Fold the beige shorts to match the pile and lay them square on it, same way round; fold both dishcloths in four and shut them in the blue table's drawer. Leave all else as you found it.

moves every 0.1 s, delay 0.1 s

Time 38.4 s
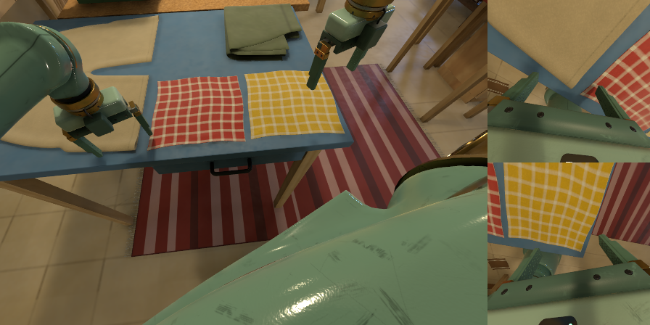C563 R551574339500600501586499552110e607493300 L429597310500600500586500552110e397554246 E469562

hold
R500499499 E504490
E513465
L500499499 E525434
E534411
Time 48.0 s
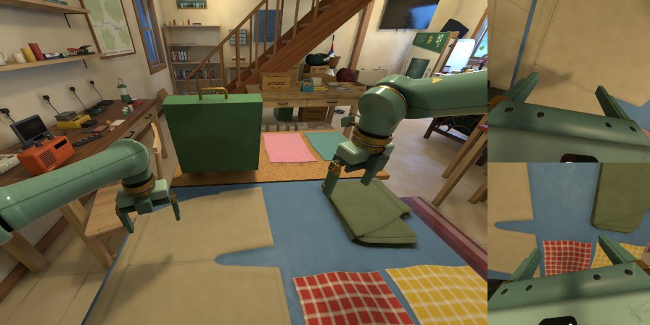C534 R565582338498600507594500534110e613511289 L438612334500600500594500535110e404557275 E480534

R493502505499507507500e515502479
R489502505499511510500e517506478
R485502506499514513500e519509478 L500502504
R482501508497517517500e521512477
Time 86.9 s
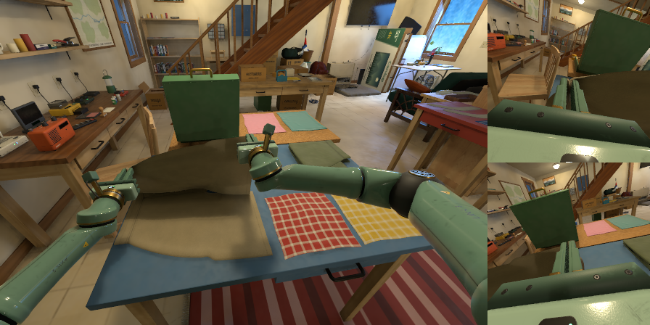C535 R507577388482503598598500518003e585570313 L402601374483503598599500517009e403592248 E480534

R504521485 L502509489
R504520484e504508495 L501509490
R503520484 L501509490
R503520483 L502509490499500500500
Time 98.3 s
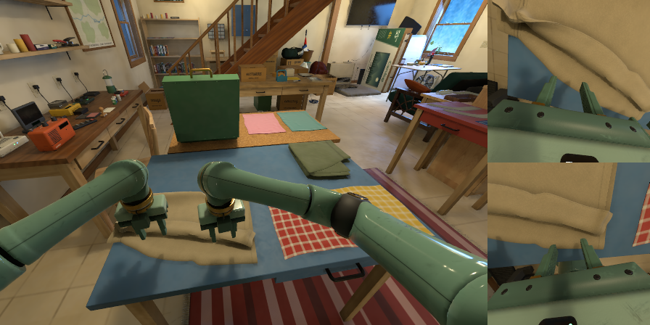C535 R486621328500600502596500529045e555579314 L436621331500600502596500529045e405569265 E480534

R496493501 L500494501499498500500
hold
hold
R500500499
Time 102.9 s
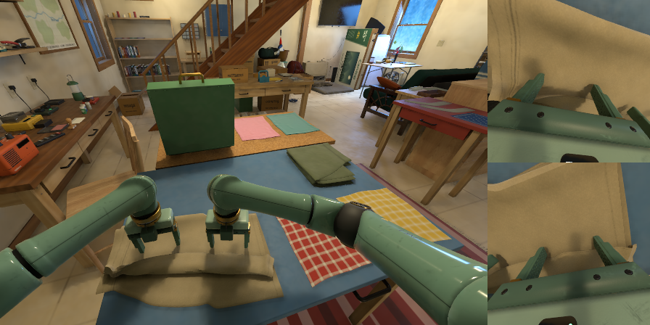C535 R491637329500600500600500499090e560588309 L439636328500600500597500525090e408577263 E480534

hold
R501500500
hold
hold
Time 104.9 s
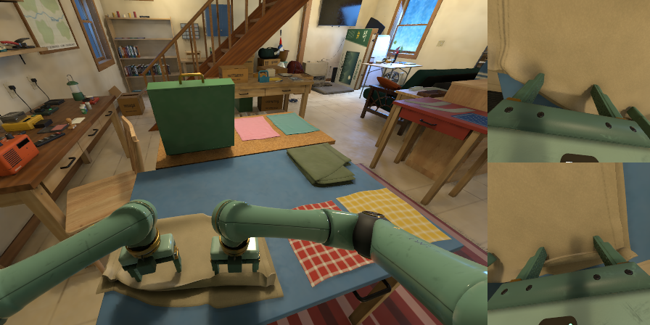C535 R497638310500600500600500504090e569590307 L445637309500600500597500524090e398580254 E480534

R505499485500498500500 L505498485
R505499485500497500500 L504498485
R505498486500497500500 L504499485
R504499487 L504499487
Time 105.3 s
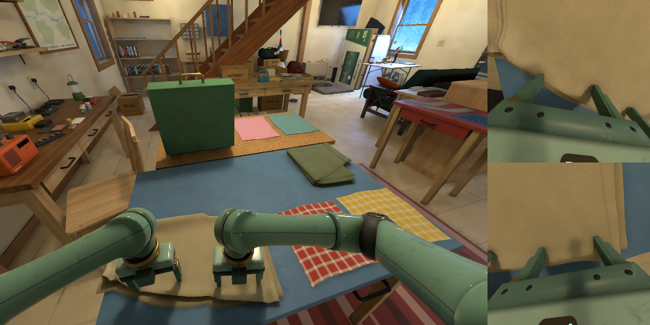C535 R499637304500600500600500507090e571590306 L447637302500600500597500524090e395580251 E480534

R503499490500499500500 L503499490
R502499494 L502499494
R501500497500499499500
R500500499 L500500499
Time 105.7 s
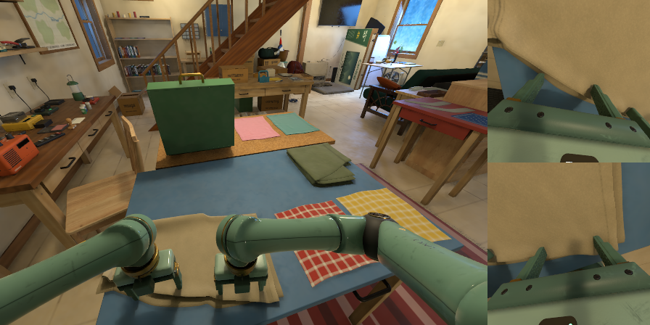C535 R500637301500600500600500509090e571590306 L448637300500600500597500524090e394580251 E480534

hold
hold
R500496500 L500493500501500500480
R500492501 L500486501502500500500
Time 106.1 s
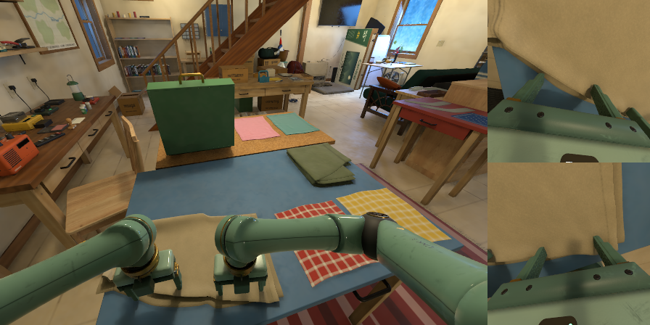C535 R500637301500600500600500509090e571590307 L448636299500600500597500524081e394579250 E480534

R500485503 L498479503503500501500
R500479505e499489508 L497477507504500501500
R500478508500498500500 L494483514506500502500
R501479510500496500500 L491492519506500502500
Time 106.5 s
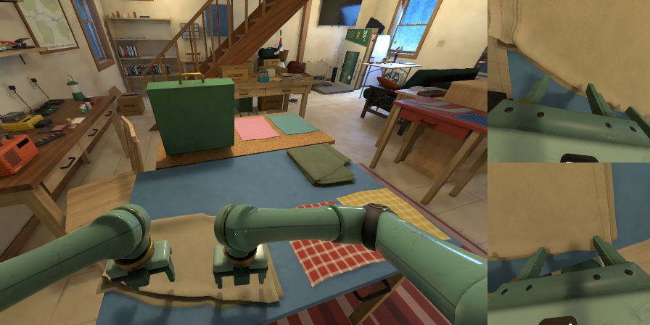C535 R500629303500600500599500510090e570585310 L446627303498600507597500524070e392574252 E480534

R503483511500495500500 L488497524505500501500e504504501
R504488510500495500500 L488499526504500501500
R504491509500496500500 L488500527504500502500
R504491509500497500500 L488500527504501501500
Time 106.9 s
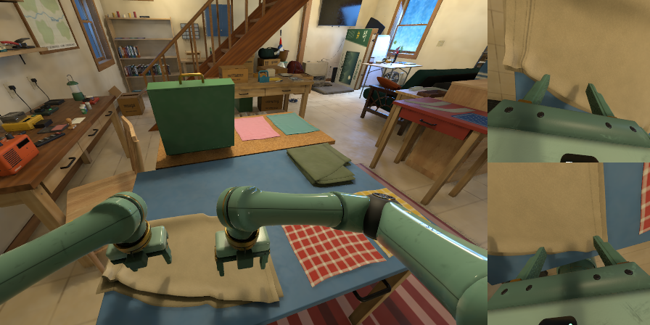C535 R501623308500600500599500517090e572580312 L441627314496599513597501524070e395575253 E480534

R504491510500497500500 L487499527504501501500
R505492509500497500500 L487500527504500501500
R505492510500496500500 L487499528504500501500
R505492510500496500500 L488499527504500501500
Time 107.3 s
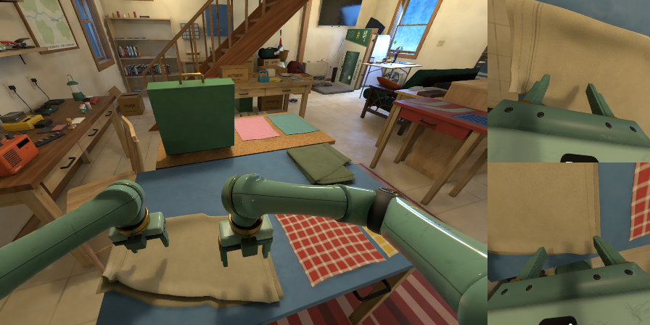C535 R503619312500600500597500522090e574578313 L435627327495598518597501523070e398575256 E480534

R505491510500496500500 L487499527504500502500
R506490511500495500500 L487500528505501502500
R507487513500496500500 L488505526504501501500
R507485514500498500500 L489511522503500501500
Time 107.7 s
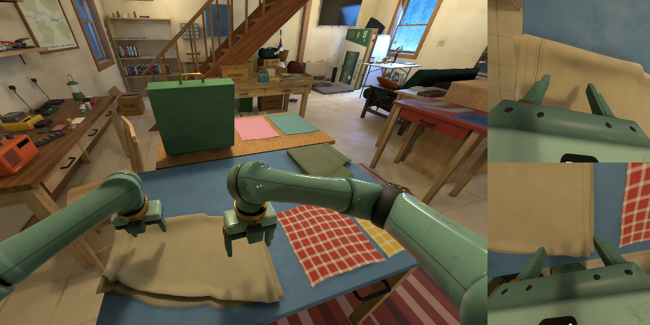C535 R506615317500600500596500529090e576574314 L429628338493597523597502523070e402575260 E480534

R507486512e504493502 L492518516
R506488511 L495523510
R504492508 L498521505
R503495505 L499516501
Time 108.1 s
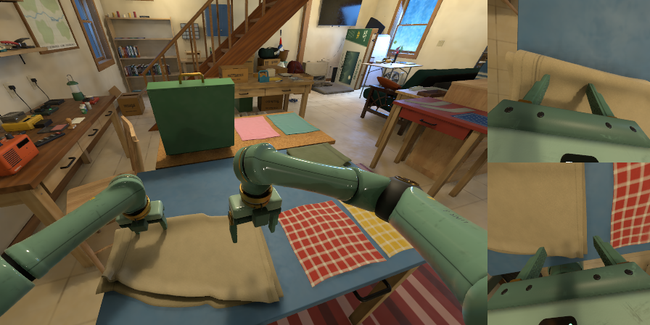C535 R508610322500600500596500529090e578571314 L426637343492597524597502523070e407578262 E480534

L500508499
L501502499
hold
hold
L499502498500500500500
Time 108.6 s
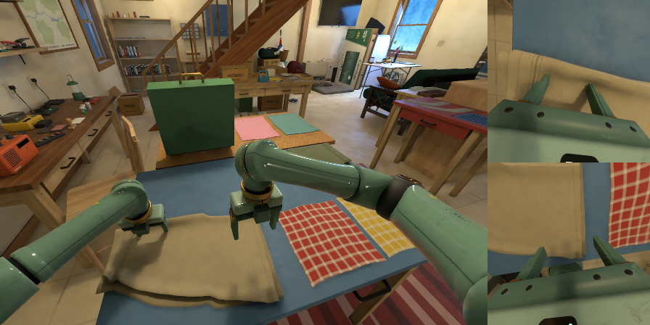C535 R508609323500600500596500529090e578571315 L426638344492597525597502523070e407579261 E480534

L497502497
L495502495500499500500
L493502494500498500500
L492502493500498500500
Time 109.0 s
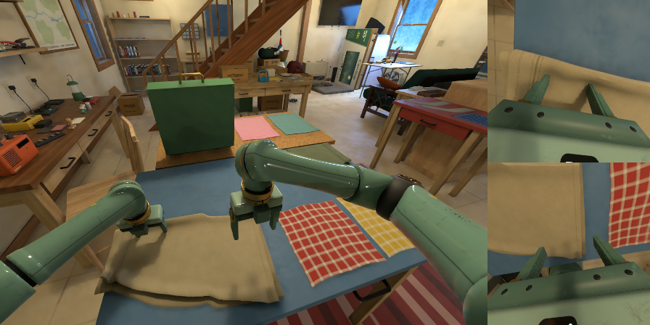C535 R508609323500600500596500529090e578571315 L425638342493596525597501524070e405580260 E480534

L491502493499498500500
L492501494499498500500
L492502494500498500500
L492502494500498500500
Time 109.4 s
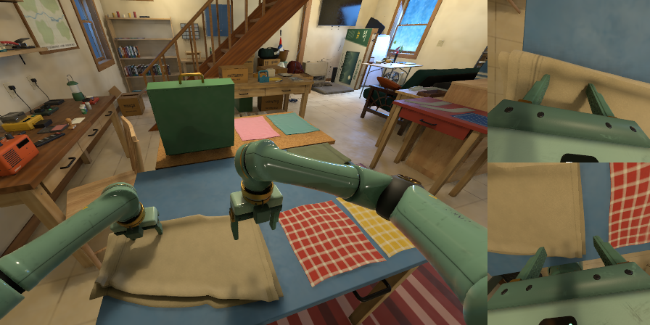C535 R508609323500600500596500529090e578571315 L422638340493597525596500527070e402580257 E480534

L492501493
L493502494499499500500
L495502496
L497502497500499500500
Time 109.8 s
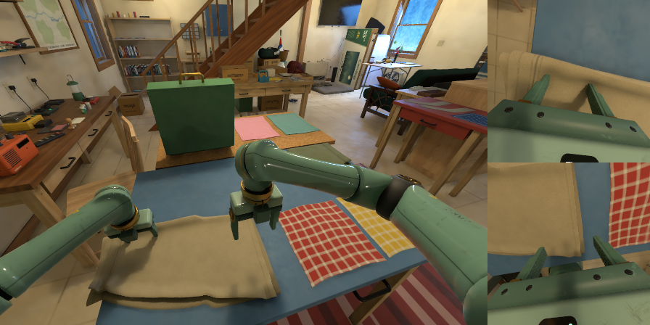C535 R508609323500600500596500529090e578571315 L419638338493597525596500529070e400580256 E480534

L498502498
hold
hold
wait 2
L499495498
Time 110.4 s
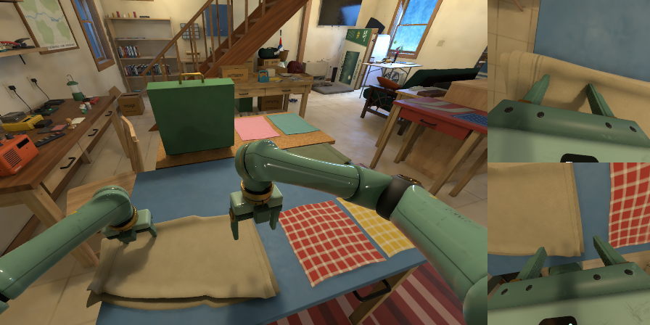C535 R508609323500600500596500529090e578571315 L419638338492596525596500529070e400580255 E480534

L499488498
L499479497
L499473494
L496474490
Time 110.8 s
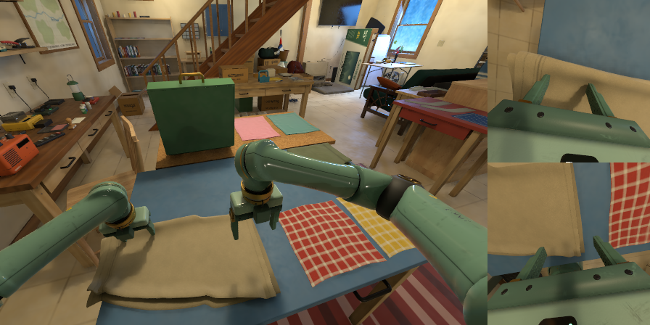C535 R508609323500600500596500529090e578571314 L419632337492596525596500529070e397577255 E480534

L493477485
L490479482
L488482479
L488484478
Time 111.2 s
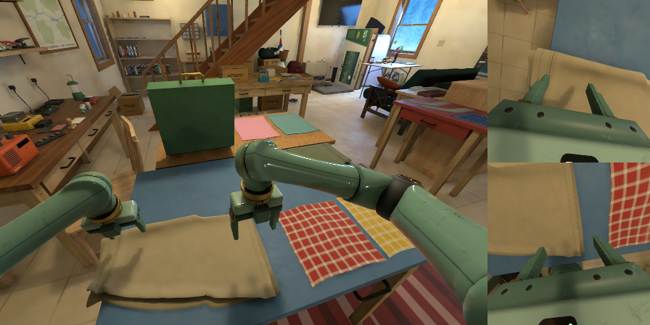C535 R508609323500600500596500529090e578571315 L415622330492596526596500529070e389573249 E480534

L488485479
L490488482
L493491487
L496495493
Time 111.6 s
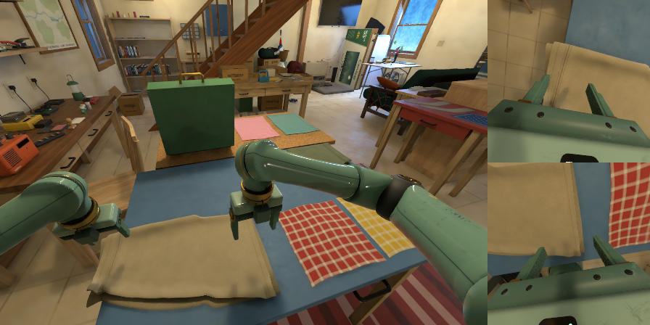C535 R508609323500600500596500529090e578571315 L410616322492596526596500529070e383571242 E480534

hold
hold
hold
B500506501
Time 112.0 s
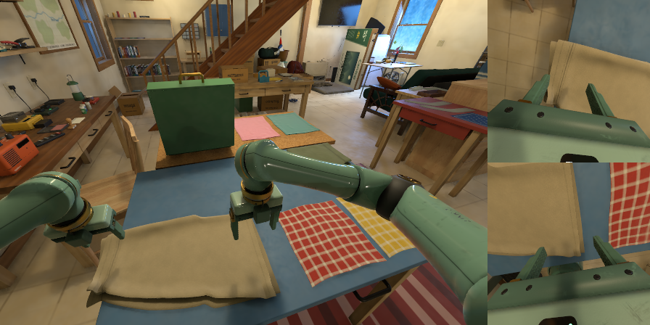C535 R508609323500600500596500529090e578571315 L410615321492597525596500529070e383570242 E480534

B500516502
B500527503
B500537505
B499544505
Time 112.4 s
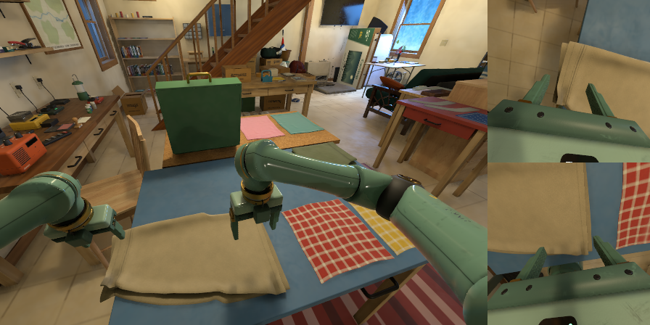C535 R508609323500600500596500529090e580571315 L409615321492597525596500529070e385570243 E480534

B499550506
B499554507
B499556507
B499555507
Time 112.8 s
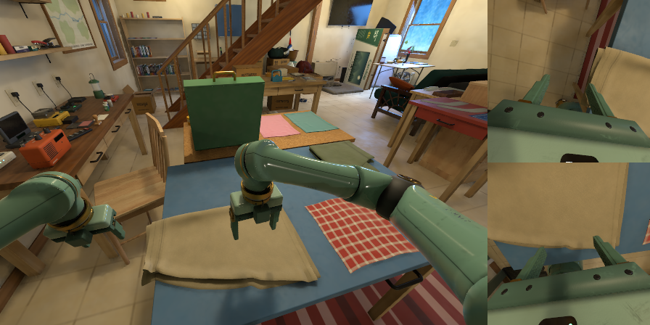C535 R508609323500600500596500529090e578571315 L410615321492597525596500529070e383570242 E480534

B500551506
B500546505
B499538505
B499529504
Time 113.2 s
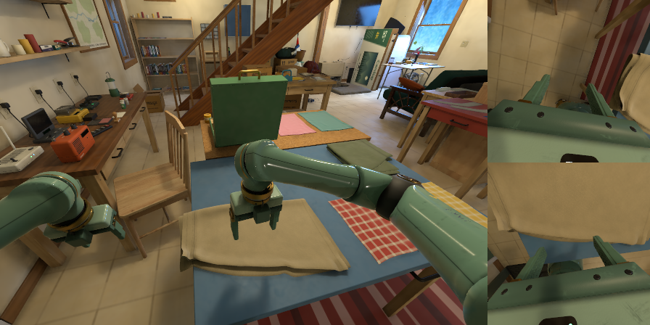C535 R509609323500600500596500529090e579571315 L410616321493597525596500529070e384570242 E480534

B500518502
hold
B502503501
B504505501
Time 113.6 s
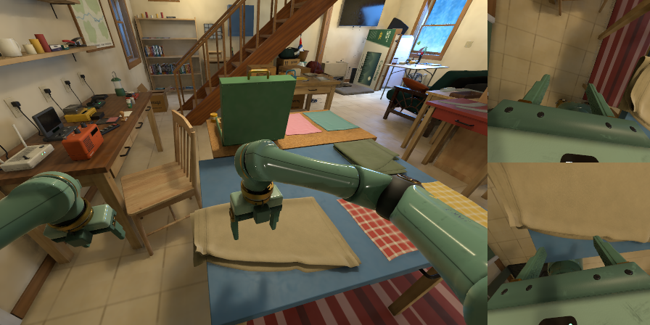C535 R508609323500600500596500529090e578571314 L409615321492597525596500529070e382570242 E480534

B507508501
B510512502
B513515503
B515517504
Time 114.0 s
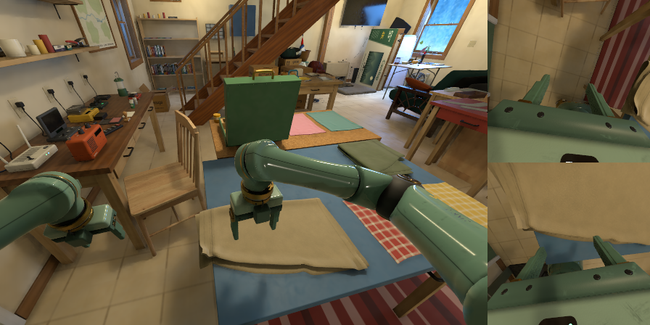C535 R508609323500600500596500529090e578571315 L410615321492597525596500529070e383570242 E480534

B517520504
B519523504
B521525505
B523526506
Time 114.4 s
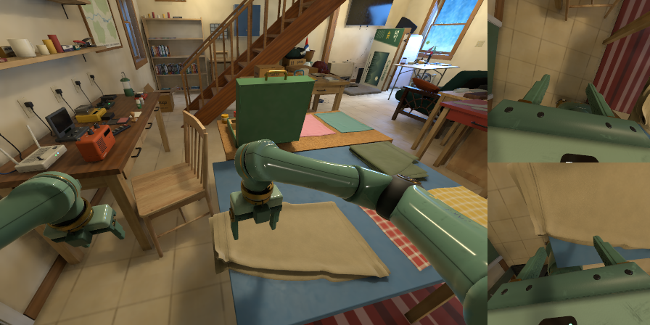C535 R509609323500600500596500529090e580571315 L410616321493597525596500529070e384570243 E480534

B527528511
B530531513
B531531513
B529530511
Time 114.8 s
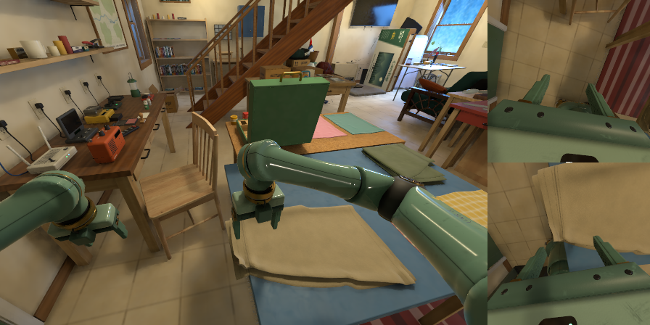C535 R508610322499600499596501529090e577571312 L409615321492597524596501529070e382570240 E480534

B522528506
B518527502
B516523502
B516520502
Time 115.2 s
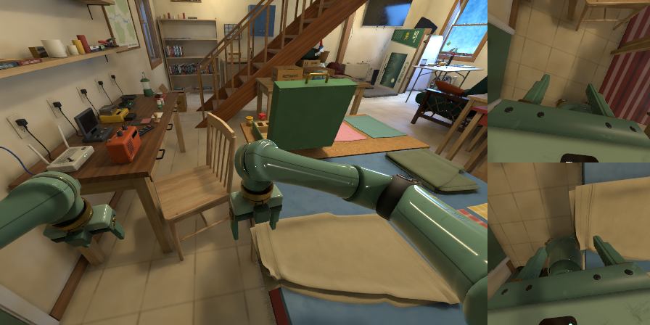C535 R508609323500600500596500529090e578571314 L410615321492597525596500529070e383570242 E480534

B515519503
B513517503
B511514502
B509511502
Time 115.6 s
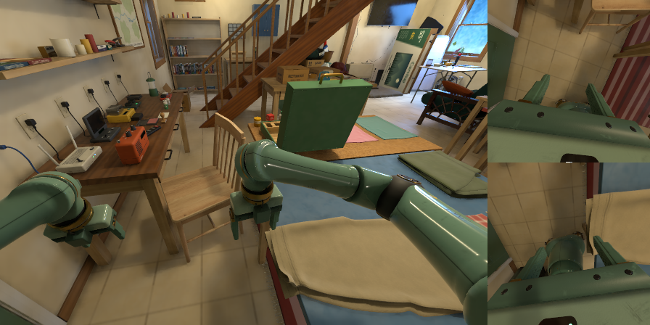C535 R509609323500600500596500529090e579571315 L410615321492597525596500529070e383570242 E480534

B507508502
B504505501
hold
hold
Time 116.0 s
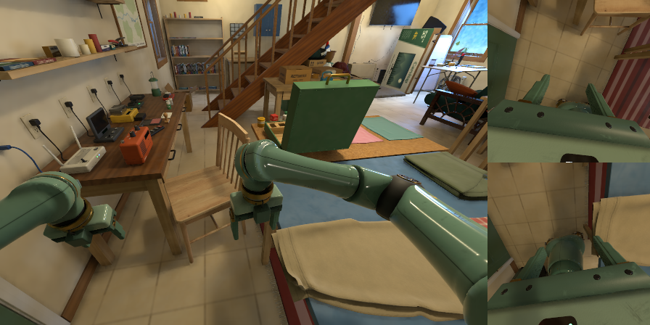C535 R509609323500600500596500529090e579571314 L410616321493597525596500529070e383570242 E480534

hold
hold
R499500500500496499510 L503500499500500499530
R499499501500492497500 L508499498501500497500
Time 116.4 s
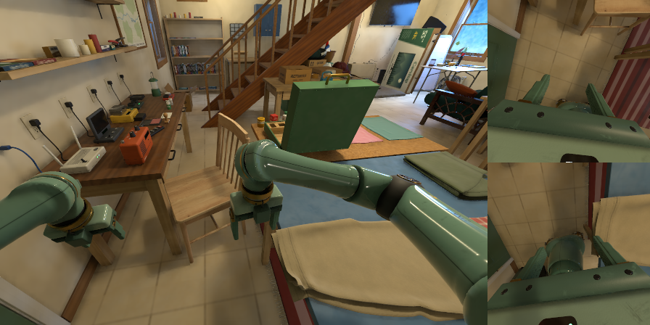C535 R508609323500600500595500532090e578571315 L410616321493597525596499529082e383570242 E480534

R499499503500488495500 L513499498501501496500
R498500504500484494500 L515500498501501495500
R498500503500483494500 L517501497501500494500
R498500503500483494500 L518501496502500494500
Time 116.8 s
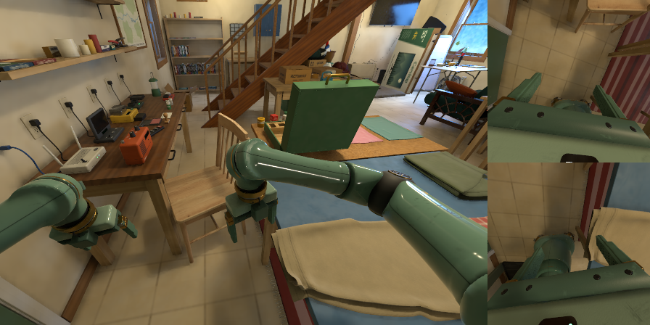C535 R508609324508600500587493549100e574569316 L416615320499596527596493529100e383571242 E480534

R498500503499483494500e488491505 L517500496502501494500
R497500504500482493500e488487505 L517500497501501494500
R498500504500483493500e489487505 L517501496501501494500
R498500504500483494500e489492503 L518501495502501494500
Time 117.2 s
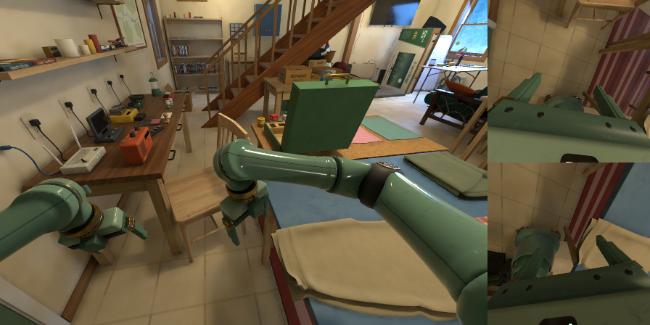C535 R506610326519598504567485573100e568564319 L424616319509595529595482527100e383574240 E480534

R498500504500483494500e490491503 L517502495501500494500
R498500503500483494500e490490503 L517501496501500494500
R499501503500483494500e491490503 L517502496502501494500
R498500504500482494500 L517501496502501494500
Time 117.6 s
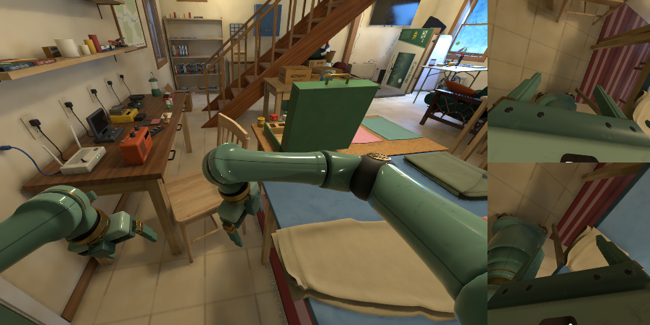C535 R506610328526596509544480588100e563560320 L432617317518593531593474526100e384576239 E480534

R498500504500482494500 L518501494501501494500
R499501503499483493500e491492501 L518502494501501494500
R499501503498484493500 L518502495502501493500
R498500504496485492500e488489502 L517502494502500493500
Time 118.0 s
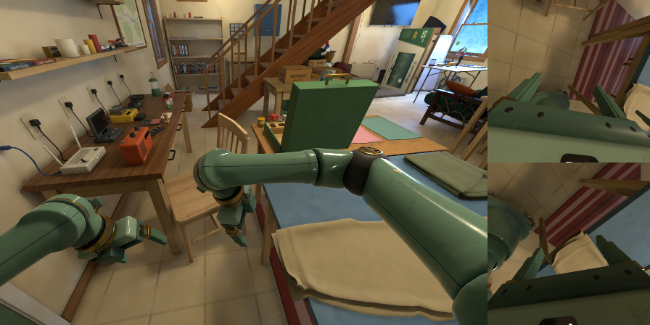C535 R505611330533593515517478596100e559558320 L440618315527590533590464524100e385580238 E480534

R498502504495485491500e486491501 L517503493501500494500
R498502505495485491500e486493500 L517504493501501494500
R498503505495485492500e486494500 L518504492502501494500
R498504505494485492500e486494500 L518505491502501494500
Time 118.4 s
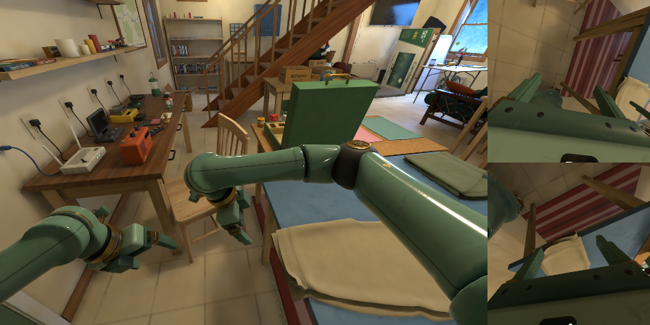C535 R504612332542589516491486599100e553554321 L447620312536587535587456523100e385583235 E480534

R498504505494485491500e486495499 L518505491501501494500
R498504505495485491500e485496498 L518505491501501494500
R499505505495485491500e486497498 L518506490501500494500
R499505504495485491500e487501498 L518506490501500494500
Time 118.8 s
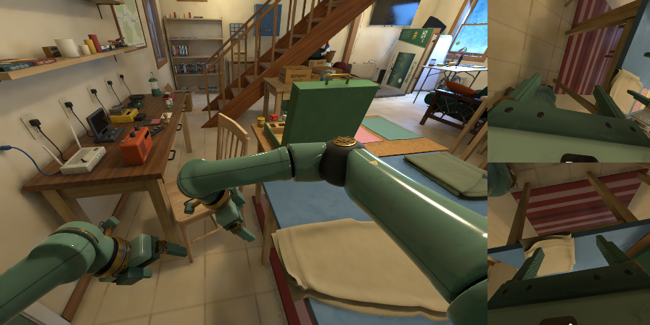C535 R503614335550584519467498594100e546553320 L455623308543583536582447521100e387588232 E480534

R498506504495485492500e488500498 L518506492502501494500
R499506504495485492500e489501498 L518506492502501494500
R499505503495485491500e489502497 L518506492501501494500
R499506502494485491500e489501497 L518506493501501494500
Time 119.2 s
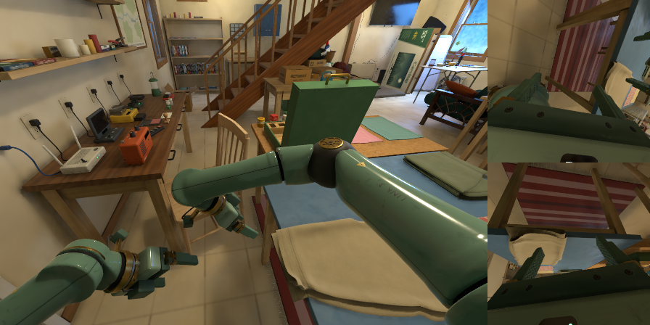C535 R502617336556579525447512584100e541553319 L463626305551578537578440519100e389593229 E480534

R499506501494485491500e490502497 L517506494502500494500
R500506500494485491500e490502498 L518506494502500494500
R500506500493487490500e489501497 L518505495502501494500
R500506500491489490500e487503496 L518505496501501494500
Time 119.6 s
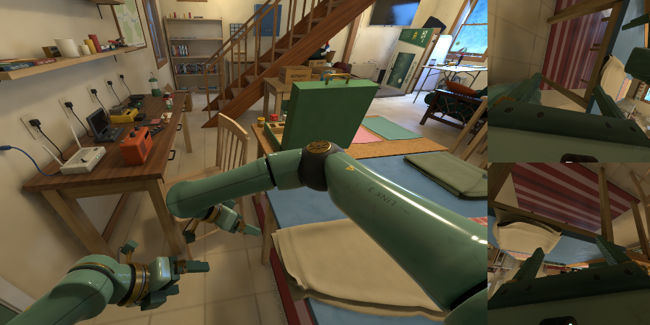C535 R502620337562573530433529568100e536554317 L471628302558572538572433517100e392598226 E480534

R500506500490489489500e486502495 L518505496501500494500
R501507499490489489500e486503494 L519506496502500494500
R501507499490489489500 L519506496502501494500
R501508500490489489500e488508494 L520505497501501495500
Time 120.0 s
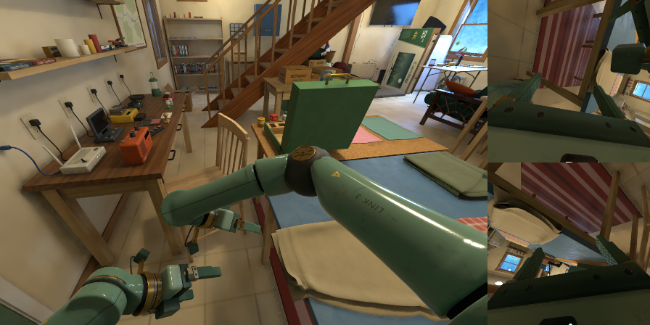C535 R502623337569566529430550550100e530556315 L479631301565565539566426514100e397603225 E480534

R501508500491489489500e487506494 L520505497501500495500
R501508500491489489500e489508494 L519505497502500494500
R501508499490489490500 L519505497502501494500
R501508498490489490500 L519506498501501494500
